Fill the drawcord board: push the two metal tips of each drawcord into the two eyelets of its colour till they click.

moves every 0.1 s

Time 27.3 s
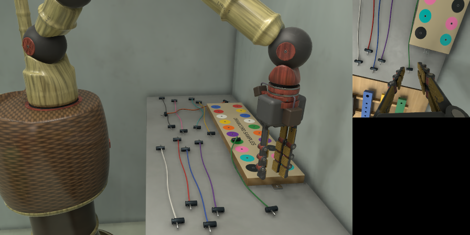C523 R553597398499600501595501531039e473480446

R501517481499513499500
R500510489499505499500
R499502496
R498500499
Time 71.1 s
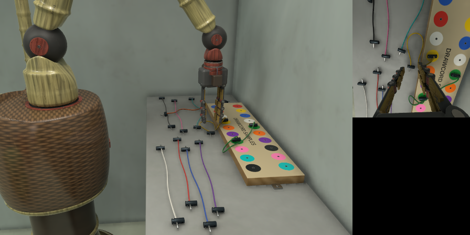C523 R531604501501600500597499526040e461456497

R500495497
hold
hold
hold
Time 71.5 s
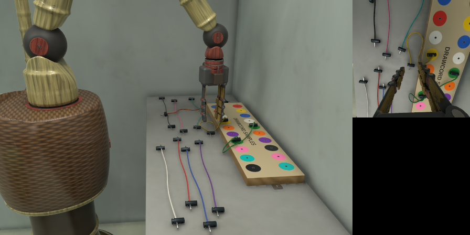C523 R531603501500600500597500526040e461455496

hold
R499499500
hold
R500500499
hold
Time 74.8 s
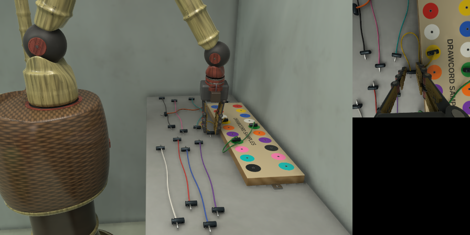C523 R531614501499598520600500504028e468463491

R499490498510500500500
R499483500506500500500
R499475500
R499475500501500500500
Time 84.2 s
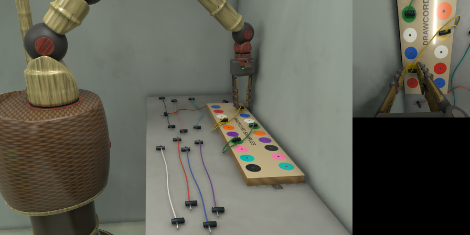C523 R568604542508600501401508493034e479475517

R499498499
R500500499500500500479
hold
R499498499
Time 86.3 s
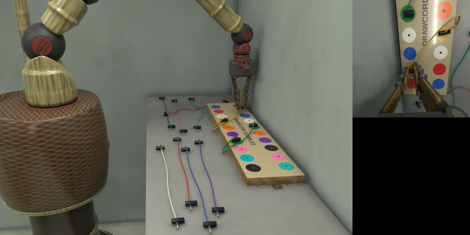C523 R567606542508600502401508493013e480477517

R492527497
hold
hold
R491530497
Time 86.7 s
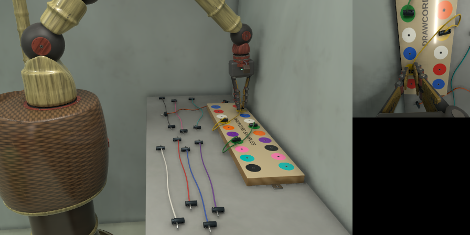C523 R567606542509600503401509493014e480477517

R490533496
R490534496
hold
hold
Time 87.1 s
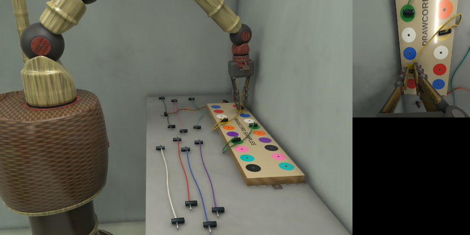C523 R567606542510599503401510493014e480477517

R489537496
R488540496
hold
hold
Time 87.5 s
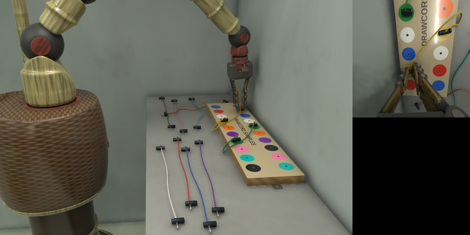C523 R566607542510599503401510493014e480477517

R491534496
hold
hold
R498516498
R503500500497500504525
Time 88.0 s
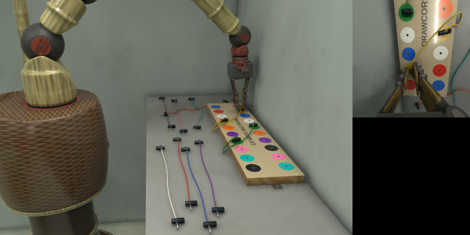C523 R566607542508600503401508493013e480477517

R504489501
R498480502
R480467507499501499500
R464459515
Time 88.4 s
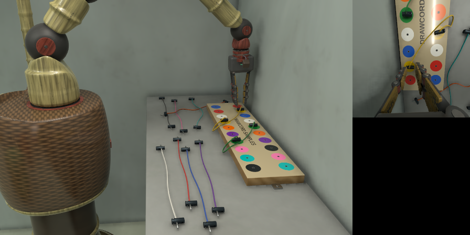C523 R564599544507600501400507493030e477472517

R453465529500502500500
R450477542500503503500
R453489552500504505500
R457495558499504505500
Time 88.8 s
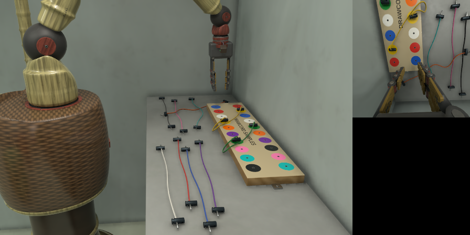C523 R545591561504600500400504498040e464462523

R458499560500504505500
R458501561500505503500
R459508557501505502500
R461515553501504501500
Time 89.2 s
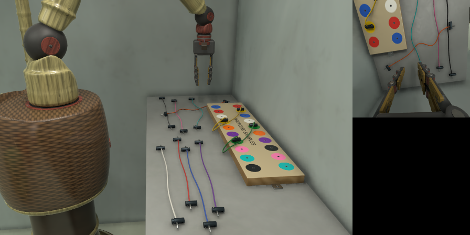C523 R529593586501600499400501504040e458462535

R468522541
R475524530501501500500
R483521517
R490513510
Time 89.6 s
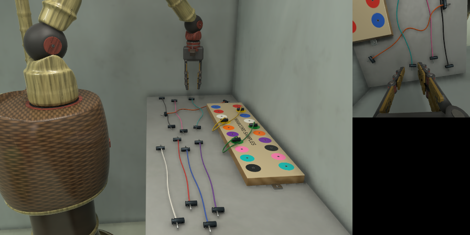C523 R520602598501600500400501505040e456467544

R496505503
R498500500
Re507502505
hold
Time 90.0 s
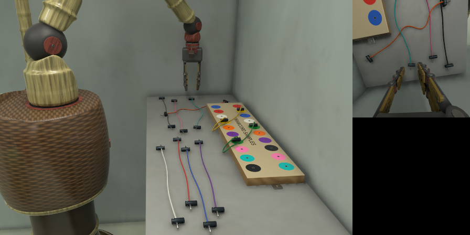C523 R519603598501600500400501505040e456467545

hold
hold
hold
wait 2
R499510496500502500500
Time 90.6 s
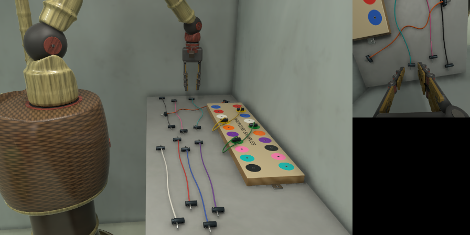C523 R520603598501600500400501505040e456467545

R499521493500504500500
R498526493
R499520497
R499514499
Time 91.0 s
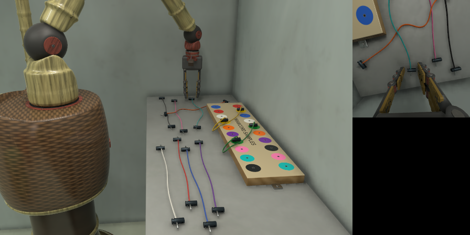C523 R519613597501600500400501509040e459471547

R499510499
hold
hold
hold
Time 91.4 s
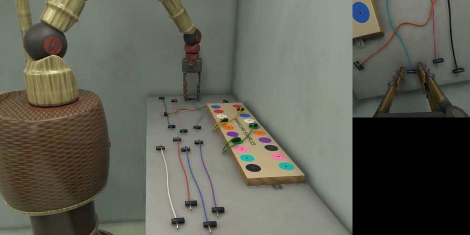C523 R519615597501600500400501509040e460473548

R499498498500500500487
hold
hold
hold
hold
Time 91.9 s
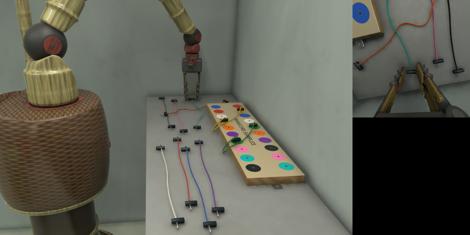C523 R519615597501600500400501509030e460473548

hold
R500498500496500501500
R500498501490500501500
R500498502488500501500
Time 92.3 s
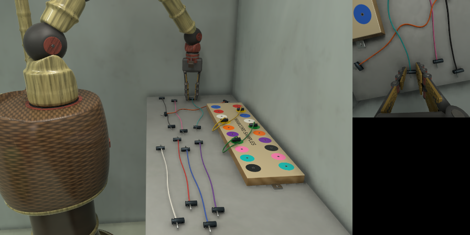C523 R520615597500600494400500509028e460475550

R499499501491500500500
R499495499
R499490498
R499482495
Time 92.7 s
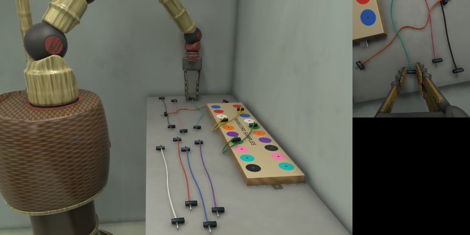C523 R519614597499599486400501509028e460477553

R499474490
R499475489
hold
R499496497
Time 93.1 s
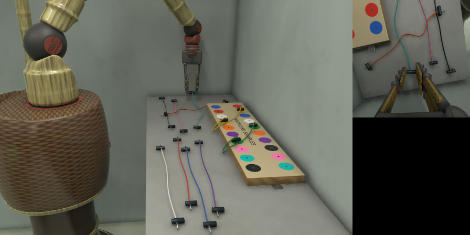C523 R519606594500599487400501509028e458471549

hold
hold
hold
hold
hold
